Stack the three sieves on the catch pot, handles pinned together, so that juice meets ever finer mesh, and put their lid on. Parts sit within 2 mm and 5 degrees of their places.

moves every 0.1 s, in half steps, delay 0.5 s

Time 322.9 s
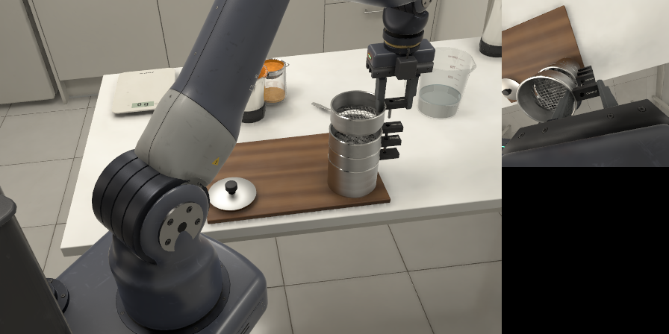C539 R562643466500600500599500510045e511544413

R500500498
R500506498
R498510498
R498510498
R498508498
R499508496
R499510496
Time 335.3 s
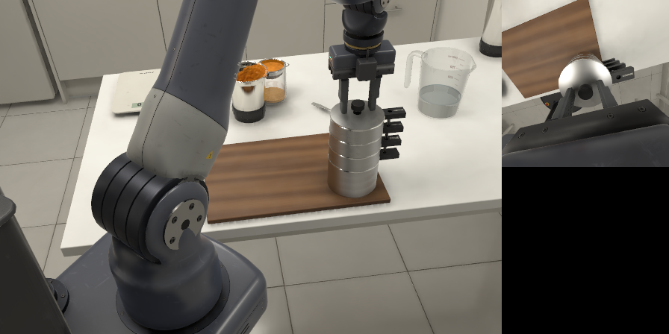C539 R544642464500600500599500510044e500536410

R483436478
R476442469
R473454465
R478470469
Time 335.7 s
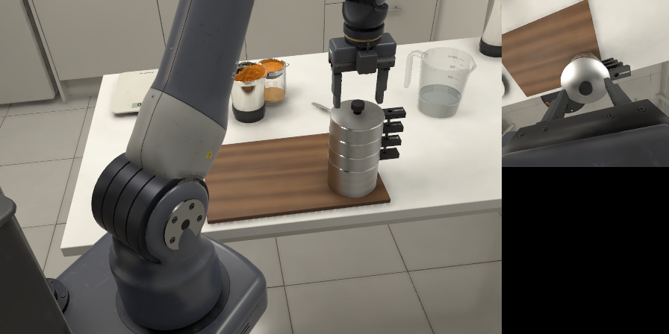C539 R544635464500600500599500510080e498533407

R485484478
R490492487
R495494495
hold
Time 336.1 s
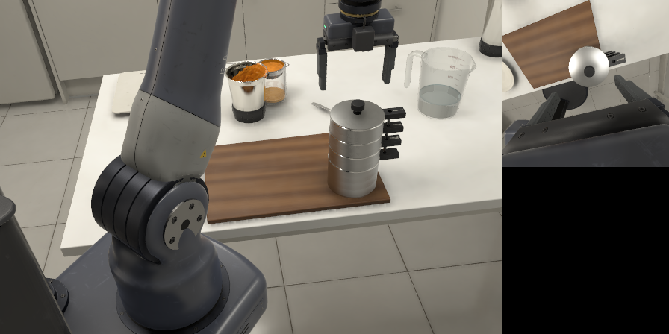C539 R539623459500600500599500510110e492527399

R500500498
hold
hold
hold
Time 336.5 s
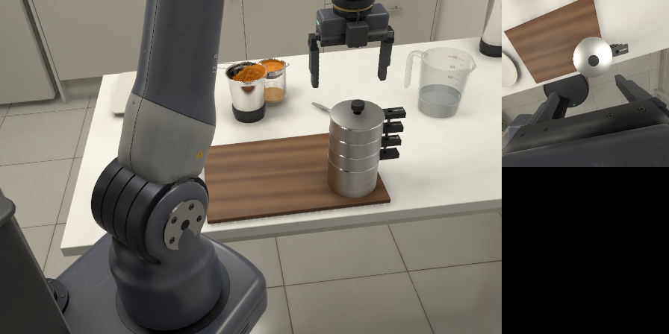C539 R537620456500600500599500510110e489525396

hold
hold
hold
hold
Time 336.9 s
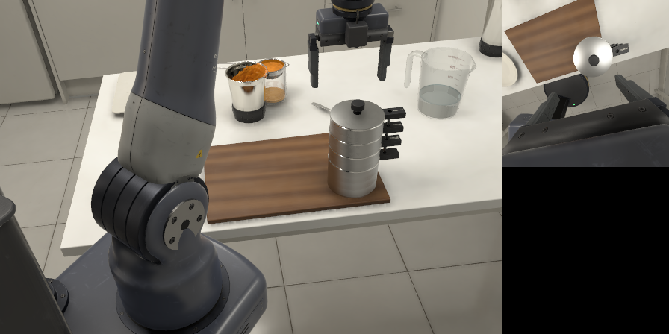C539 R537620456500600500599500510110e489525396

hold
hold
hold
hold
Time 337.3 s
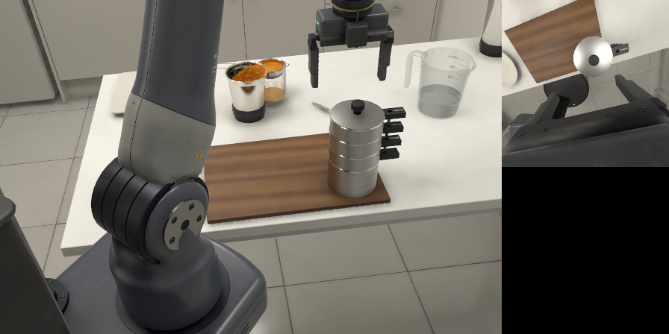C539 R537620456500600500599500510110e489525396

done
